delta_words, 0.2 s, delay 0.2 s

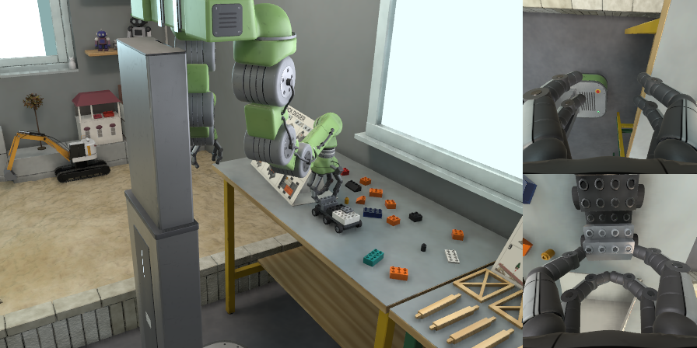R 227 733 1502, 0 100 0, -86 0 -50, 57, tips 18 -37 146, 18 36 146, -18 5 140, -18 -5 139. L -210 719 1761, 0 100 0, 86 0 51, 72, tips 18 44 147, 18 -44 146, -18 -43 147, -18 43 147. Base. Camera 798, 1 40 92, 100 -2 0

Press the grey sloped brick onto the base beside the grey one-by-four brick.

R right 1 down 8 tipaway 0 close 14t500533490i500455483m500488493r500512493 L right 0 close 1t500500500i500500500m500500500r500500500 B500500500
